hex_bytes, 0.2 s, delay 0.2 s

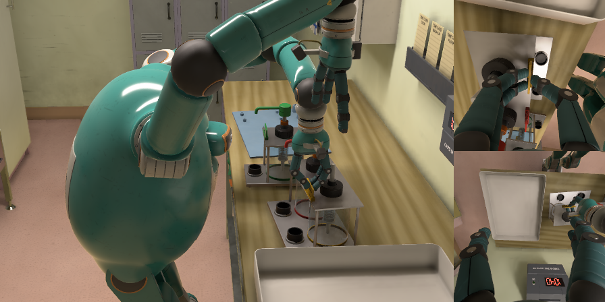R 201 419 1060, 0 100 0, -13 0 99, 126, tips 0 -75 146, 12 74 147, -12 74 147. L 203 691 1263, 6 100 3, -99 6 -16, 0, tips 0 9 145, 12 -8 147, -12 -8 146. Base. Camera 868, 0 43 90, 100 0 0

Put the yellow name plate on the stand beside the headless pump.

800800800800800800000800800800800800800800800800800800800800800800FFF8008188048007F28018007F2808800800800
